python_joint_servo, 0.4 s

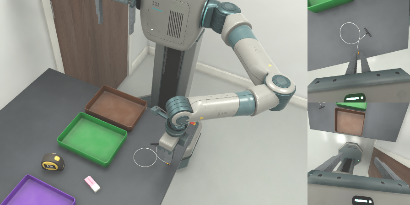R joints 114 35 -68 135 -50 100 -73, 333 -141 295, 0 0 -100, 0 -100 0, 128. L joints 88 42 -89 95 88 -90 -43, 642 252 45, 0 0 -100, -99 10 0, 14. Torso joints 651. Camera 1200 375 934, -64 -24 -73, -42 91 7
right.servo_j([1.997, 0.619, -1.186, 2.350, -0.871, 1.737, -1.279])
right.gripper.move(0.128)
left.servo_j([1.536, 0.734, -1.545, 1.663, 1.542, -1.572, -0.744])
left.gripper.move(0.014)
torso.move(0.651)

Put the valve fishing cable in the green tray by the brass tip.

left.servo_j([1.517, 0.736, -1.550, 1.660, 1.527, -1.556, -0.749])
